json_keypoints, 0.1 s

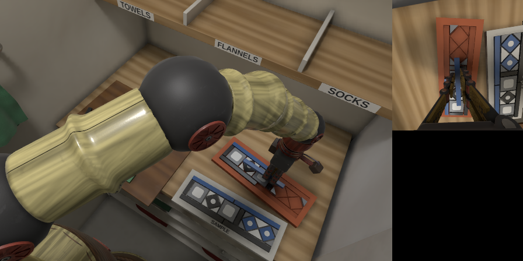R 641 -334 63, 0 2 -100, -99 11 1, 14. Base. Camera 193 -290 845, 49 27 -83, 52 -85 3
{"arm": {"points": [641.4, -336.1, 183.2, 657.8, -335.7, 63.2, 624.3, -331.9, 63.3]}, "base": [0.0, 0.0, 0.000]}

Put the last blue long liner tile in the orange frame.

{"arm": {"points": [654.0, -391.2, 179.5, 668.9, -392.3, 59.4, 638.7, -387.4, 59.5]}}
